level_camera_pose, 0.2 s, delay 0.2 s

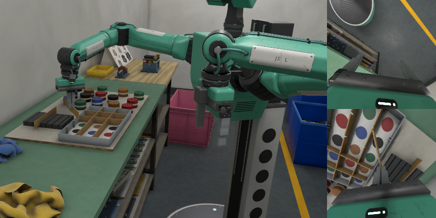R -367 486 1352, 0 100 0, -85 0 -52, 2. L 132 326 768, 0 100 0, 32 0 -95, 110. Base. Camera 594, 2 34 94, 100 -5 0
R408622588500600500415500448002 L533581442500600500532500405110 B500500500

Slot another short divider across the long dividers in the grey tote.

R417622585500600500435500424000
